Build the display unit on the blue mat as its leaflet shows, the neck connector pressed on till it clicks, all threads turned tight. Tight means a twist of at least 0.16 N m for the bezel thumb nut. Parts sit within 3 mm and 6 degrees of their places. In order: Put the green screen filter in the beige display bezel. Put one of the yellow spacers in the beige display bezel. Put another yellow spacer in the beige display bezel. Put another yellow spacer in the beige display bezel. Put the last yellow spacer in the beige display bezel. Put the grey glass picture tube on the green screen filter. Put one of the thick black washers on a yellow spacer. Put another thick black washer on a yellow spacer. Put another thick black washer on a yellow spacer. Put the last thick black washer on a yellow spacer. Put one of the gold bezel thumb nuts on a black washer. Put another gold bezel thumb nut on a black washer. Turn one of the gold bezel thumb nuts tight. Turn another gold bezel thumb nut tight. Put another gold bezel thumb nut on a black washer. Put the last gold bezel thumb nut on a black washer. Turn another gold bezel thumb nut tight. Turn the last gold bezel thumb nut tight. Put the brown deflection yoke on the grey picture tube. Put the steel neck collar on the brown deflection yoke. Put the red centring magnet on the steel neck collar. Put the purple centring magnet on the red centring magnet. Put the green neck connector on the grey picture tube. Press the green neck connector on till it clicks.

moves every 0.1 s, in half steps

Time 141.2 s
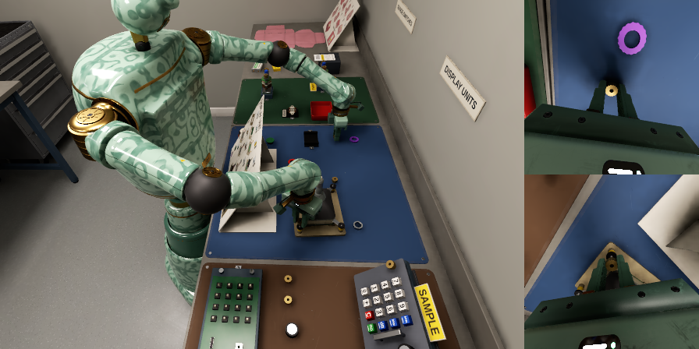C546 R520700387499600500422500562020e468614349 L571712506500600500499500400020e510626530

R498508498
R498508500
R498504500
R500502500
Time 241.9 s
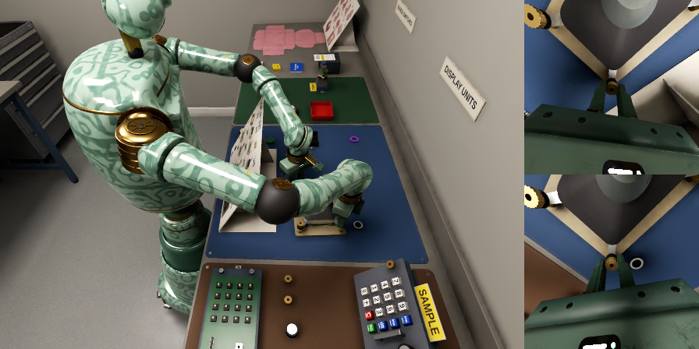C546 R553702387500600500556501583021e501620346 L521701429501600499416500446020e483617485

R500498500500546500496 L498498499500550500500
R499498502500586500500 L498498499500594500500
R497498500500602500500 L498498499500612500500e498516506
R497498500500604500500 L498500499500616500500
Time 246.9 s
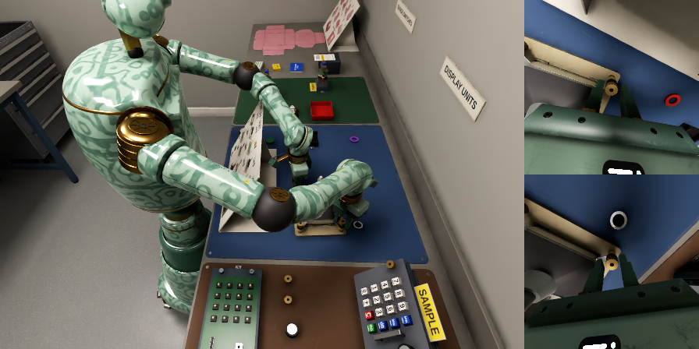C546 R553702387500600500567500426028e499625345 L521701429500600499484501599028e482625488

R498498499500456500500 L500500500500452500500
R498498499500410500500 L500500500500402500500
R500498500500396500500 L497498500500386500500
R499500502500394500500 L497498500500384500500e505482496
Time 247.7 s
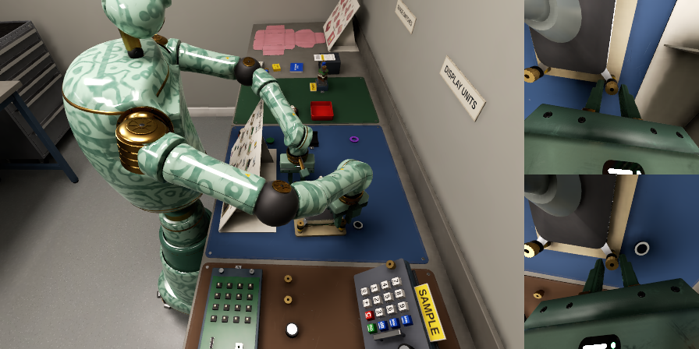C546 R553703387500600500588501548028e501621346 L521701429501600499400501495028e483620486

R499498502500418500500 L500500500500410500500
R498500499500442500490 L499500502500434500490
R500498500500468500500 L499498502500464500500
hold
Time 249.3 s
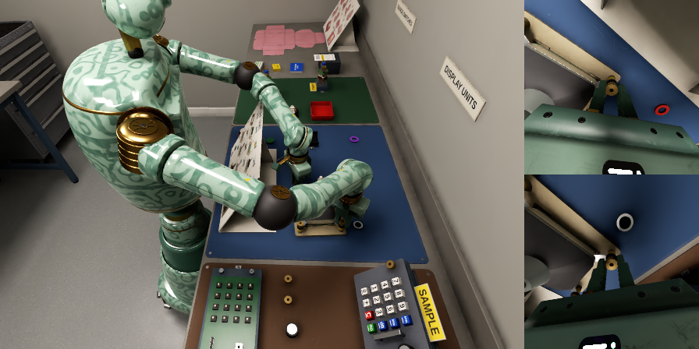C546 R553703387500600499581500441020e500624345 L521701429500600499463501593020e482626488

R497500500500532500508 L500500500500534500508
L500500500500510500500
R500498500
L497498500500500500500
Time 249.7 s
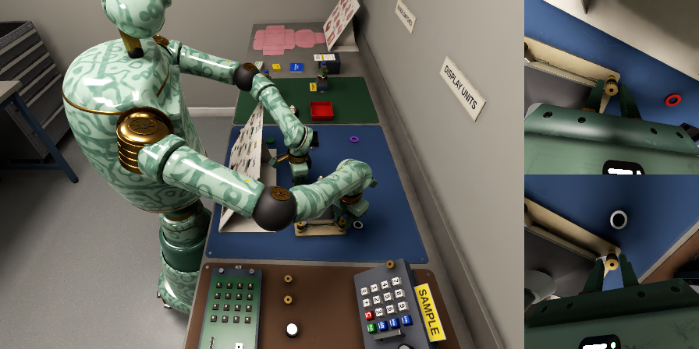C546 R553703387500600499567500426028e500625345 L521702429500600499484501599028e482626488

hold
hold
L500500500
hold
R500498500500494500500 L498500499500492500500
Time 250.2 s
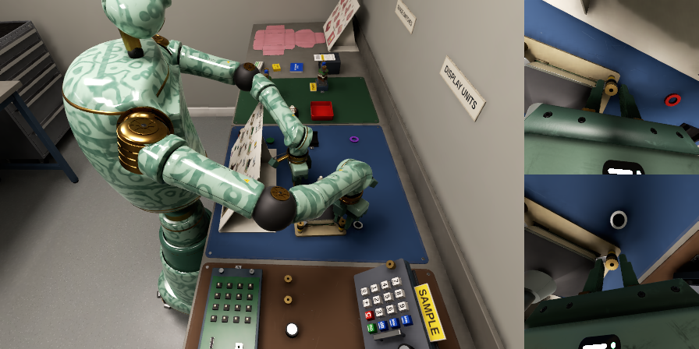C546 R553703387500600499567500426028e500624345 L521702430500600499485501599028e482626488

R500498500500456500500 L498498499500450500500e504488498
R499498502500416500500 L500498500500408500500
R497500500500398500500 L499498502500388500500
R498500499500394500500 L499498502500384500500e503482495
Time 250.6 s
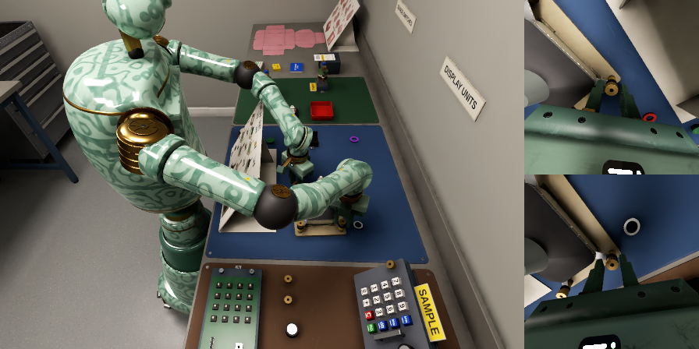C546 R553703387500600499595500470028e500623345 L521702429500600499433501574028e482624488

R498498499500394500500 L499500502500384500500
R500498500500394500500 L498500499500386500500
R499500502500394500500 L498498499500384500500
R500498500500398500500 L500498500500388500500e503480492
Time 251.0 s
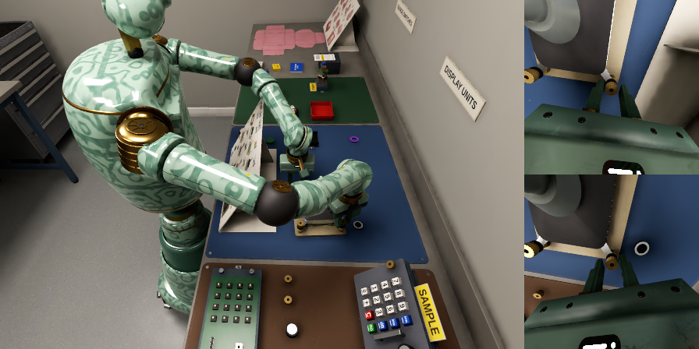C546 R553703387500600499588500548028e501621346 L521702429501600499400501495028e483621487

R499498502500416500500 L498498499500408500500
R500498500500440500490 L499498502500434500490
R498500499500468500500 L499500502500466500500
hold
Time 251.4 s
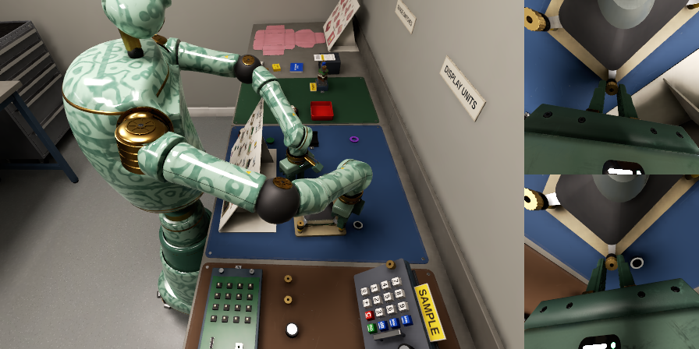C546 R553703387500600500556501583021e501619346 L521701429501600499415500447021e483618485

L499500502500498500500
R500498500500508500497 L499500502500508500496
R500500500500546500500 L499500502500550500500
R498500499500586500500 L499500502500592500500e499512504
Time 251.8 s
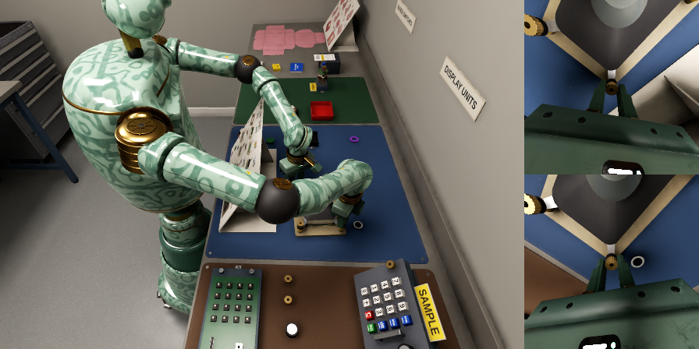C546 R553703387500600500561500579021e501620346 L521701429501600499412500452021e483619486

R497500500500602500500 L500500500500612500500
R497500500500606500500 L500500500500616500500
R497500500500606500500 L498500499500616500500
R497500500500604500500 L498500499500614500500e497512500
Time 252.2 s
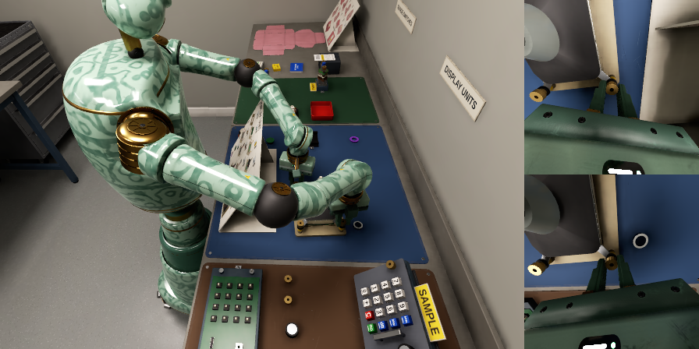C546 R553703387500600499600500504020e500622345 L521702430500600499410500544020e482623487

R497500500500606500500 L498500499500616500500
R497500500502602501500 L498500499500612500500
R497500500502582501500 L497500500500590500500
R497500500500560500508 L497500500500566500508
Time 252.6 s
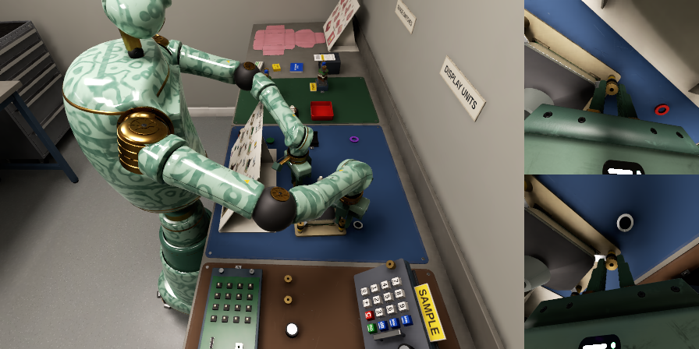C546 R553703387500600500577500436020e500625345 L521702429500600500469500595020e482626487

R497500500500532500500 L497500500500536500500
R499498502500510500500
L500498500
hold
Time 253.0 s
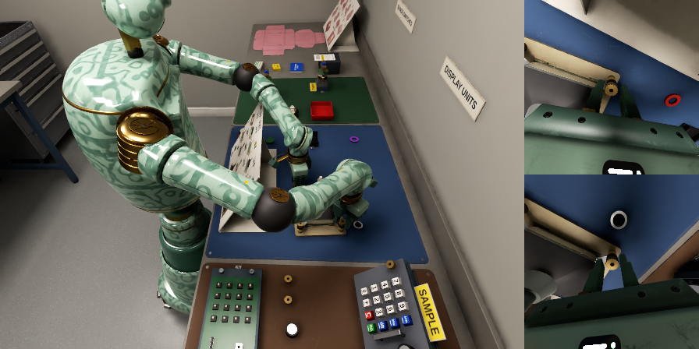C546 R553703387500600499567500426028e499625345 L521702429500600500485500599028e482627488

hold
hold
R498498499500456500500e504488501 L499498502500452500500e504488501
R500500500500410500500 L499498502500402500500
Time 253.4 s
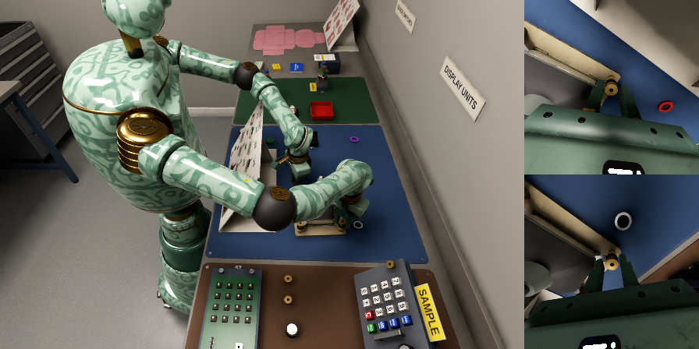C546 R553703387500600499582500443028e500624345 L521701430500600500460500592028e482625488

R500498500500394500500 L498498499500384500500
R498498499500394500500 L498500499500384500500
R498498499500394500500 L500500500500384500500e503482495
R499500502500396500500 L498500499500386500500
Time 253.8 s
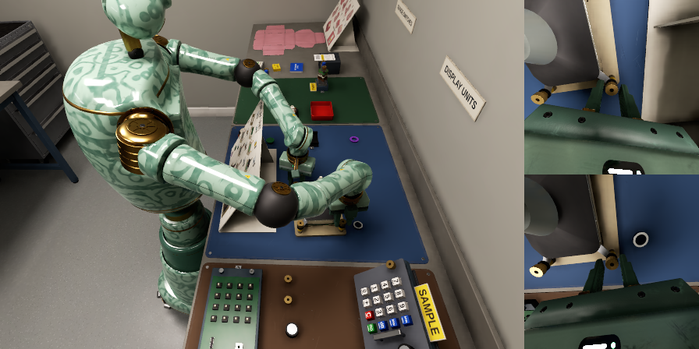C546 R553703387500600500598500520028e501622345 L521702429500600499404501527028e483622487

R499498502500396500500 L497498500500386500500
R500498500500398500500 L497498500500388500500
R498500499500416500500 L500498500500408500500e501482491
R500498500500440500490 L500498500500434500490
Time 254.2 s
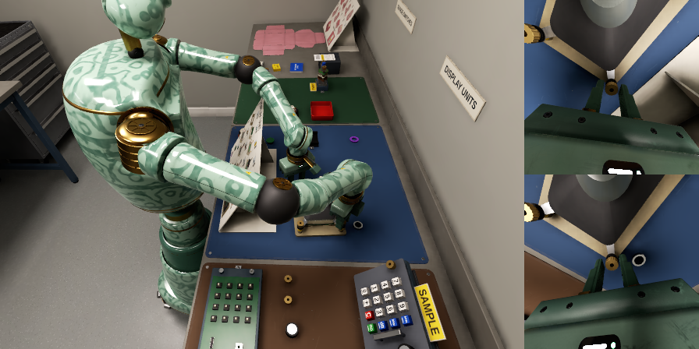C546 R553703387499600500563501577026e501620346 L521701429501600499411500454028e483619486

R500498500500468500500 L499500502500464500500
hold
hold
R499498502500508500497 L500500500500510500500
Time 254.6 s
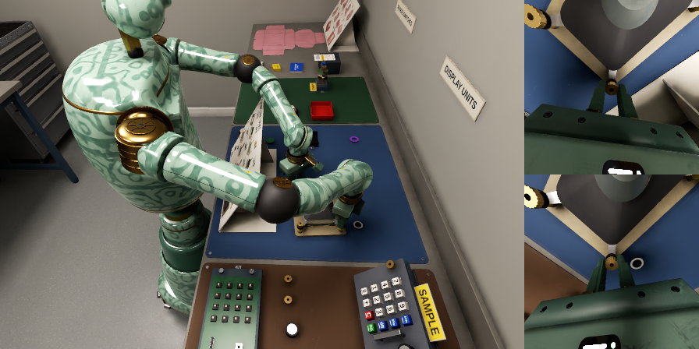C546 R553703387499600500557501582021e501619346 L521701429501600499416500446021e483618485

R499498502500544500500 L500500500500550500496
R500500500500584500500 L500500500500594500500
R500500500500604500500 L500500500500612500500
R500500500500606500500 L498500499500614500500e498512503
